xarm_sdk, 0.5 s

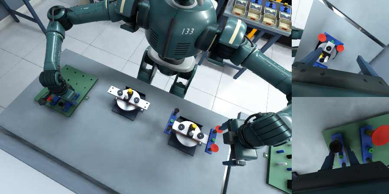R 473 -350 27, 0 -1 -100, 0 -100 1, 39. L 407 346 216, -1 1 -100, 94 33 -1, 110. Base. Camera 629 108 757, -44 -15 -89, -43 90 6
right.set_servo_cartesian([472.8, -350.1, 27.4, 179.3, 0.3, -0.2])
right.set_gripper_position(301)
left.set_servo_cartesian([407.4, 345.6, 215.9, -179.6, -0.5, 109.5])
left.set_gripper_position(850)
base.move(0.0, 0.0, 0.0)

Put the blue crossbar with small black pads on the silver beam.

right.set_servo_cartesian([473.0, -350.5, 29.4, 179.3, 0.2, -0.2])
right.set_gripper_position(108)
